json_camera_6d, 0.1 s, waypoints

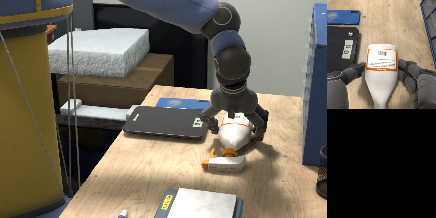R 184 55 1322, 13 59 79, 97 9 -23, 79, tips 0 -51 177, 15 51 178, -15 49 178. Camera 1527, -1 -91 -41
{"arm": {"position": [0.184, 0.055, 1.322], "rotation": [0.210, -0.800, 0.562, 0.969, 0.093, -0.230], "gripper": 0.079, "thumb": [0.000, -0.051, 0.177], "index": [0.015, 0.051, 0.178], "middle": [-0.015, 0.049, 0.178]}}

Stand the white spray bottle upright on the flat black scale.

{"arm": {"position": [0.185, 0.055, 1.322], "rotation": [0.223, -0.801, 0.555, 0.965, 0.100, -0.243], "gripper": 0.059, "thumb": [0.000, -0.026, 0.171], "index": [0.015, 0.029, 0.175], "middle": [-0.015, 0.026, 0.174]}}
